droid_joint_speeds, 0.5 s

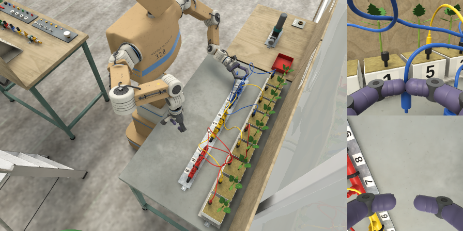R joints 118 50 -111 118 -81 12 -4, 362 -331 1040, 7 0 -100, -94 34 -7, 18, tips 0 -18 130, 0 17 130. L joints 39 46 -94 91 50 -11 146, 535 232 961, 94 -35 -3, -35 -94 1, 0, tips 0 8 130, 0 -7 131. Torso joints 559. Base. Camera 639 -831 2083, -27 45 -85, 86 51 0

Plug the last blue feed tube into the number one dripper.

[0.00, 0.00, 0.00, 0.00, 0.00, 0.00, 0.00, 0.86, 0.000, 0.000, 0.000, 0.000, 0.000, 0.000, -0.03, -0.03, 0.01, -0.06, 0.02, 0.04, 0.01, 1.00, 0.000, -0.004, -0.004, 0.000, 0.006, -0.008, 0.000, 0.000, 0.000, 0.000]
